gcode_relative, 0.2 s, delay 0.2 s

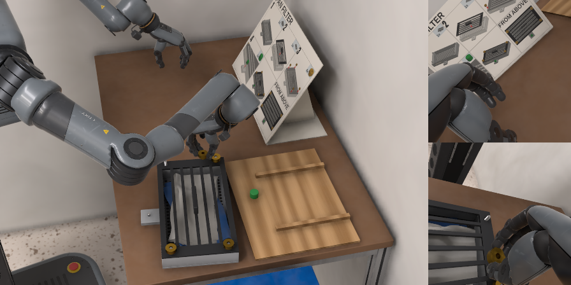R 510 -232 107, 0 0 -100, -59 81 0, 17, tips 17 30 123, 25 66 124, 6 62 125, -13 42 57. L 572 131 155, -1 2 -100, -95 32 2, 46, tips 17 -16 124, 26 -78 125, 6 -78 125, -15 -78 121. Base. Camera -22 -1447 1307, 32 68 -66, 90 -43 -1

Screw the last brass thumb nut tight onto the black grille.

T1 G91 G1 X-28.0 Y20.9 Z-2.6 A-0.1 B0.1 C17.7 S2.0
T2 G91 G1 X0.0 Y0.0 Z0.0 A0.0 B0.0 C0.0 S45.8
